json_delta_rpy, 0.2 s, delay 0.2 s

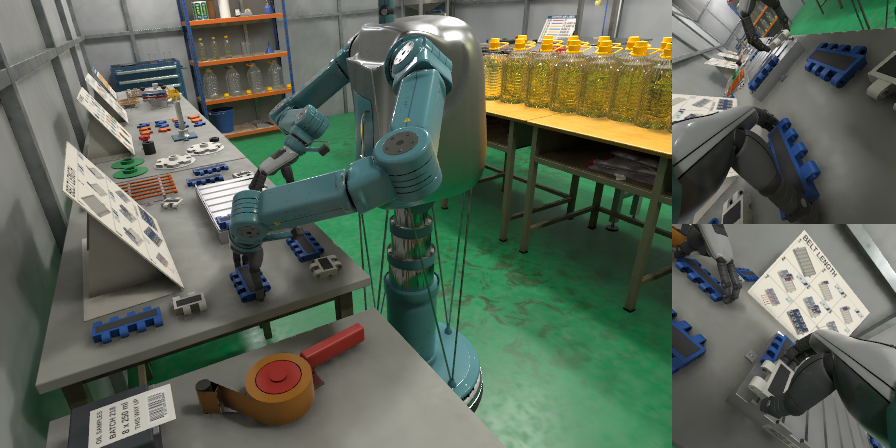R 386 43 923, 14 2 -99, 96 24 14, 55, tips 15 10 125, 21 80 125, 4 81 125. L 459 320 859, 9 0 -100, -25 97 -2, 96, tips 15 24 117, 21 -117 117, 4 -118 119. Base. Camera 390 1154 1365, -13 -89 -43, -98 18 -8

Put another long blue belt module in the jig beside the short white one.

{"right": {"position": {"x": 0.3, "y": -0.4, "z": -4.0}, "grip": 0.42}, "left": {"thumb": {"thumb_x": 0.0, "thumb_y": 4.1, "thumb_z": -2.5}, "index": {"index_x": 0.0, "index_y": -2.5, "index_z": -1.4}, "middle": {"middle_x": 0.0, "middle_y": 1.8, "middle_z": 1.0}}}
